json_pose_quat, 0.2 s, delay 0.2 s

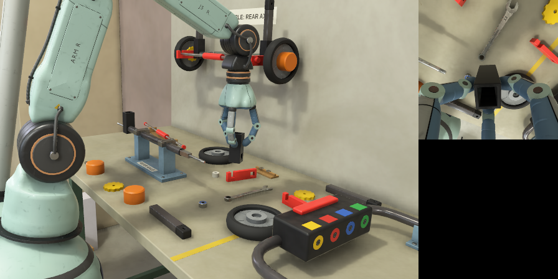R 400 -64 169, 1 -1 -100, 2 -100 1, 25, tips 0 -23 145, 19 11 146, -13 8 144. Base. Camera -231 -784 422, 58 77 -25, 80 -60 2
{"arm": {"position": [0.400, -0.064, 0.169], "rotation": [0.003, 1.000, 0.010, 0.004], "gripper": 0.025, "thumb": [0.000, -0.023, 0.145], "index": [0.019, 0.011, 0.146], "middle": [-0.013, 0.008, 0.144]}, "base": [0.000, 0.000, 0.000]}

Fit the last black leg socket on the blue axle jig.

{"arm": {"position": [0.361, -0.028, 0.181], "rotation": [0.001, 0.979, -0.204, 0.004], "gripper": 0.009, "thumb": [0.001, 0.002, 0.131], "index": [-0.007, -0.016, 0.123], "middle": [-0.002, 0.002, 0.138]}}
